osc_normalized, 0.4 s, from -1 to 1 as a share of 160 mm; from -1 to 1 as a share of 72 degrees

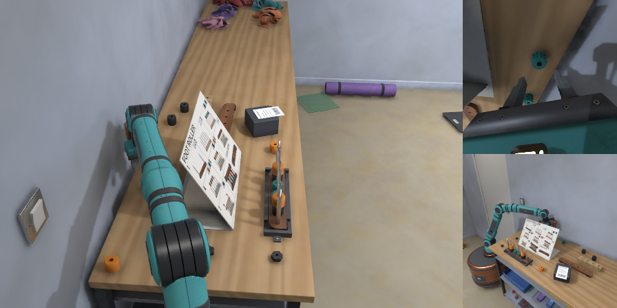R 635 -678 944, 19 -17 -97, 67 75 0, 56. Base. Camera -80 284 1824, 31 -75 -58, -92 -38 0

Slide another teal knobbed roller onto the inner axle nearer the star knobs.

[-0.003, 0.001, -0.024, 0.000, 0.000, 0.000, -0.02, 0.000, 0.000, 0.000]
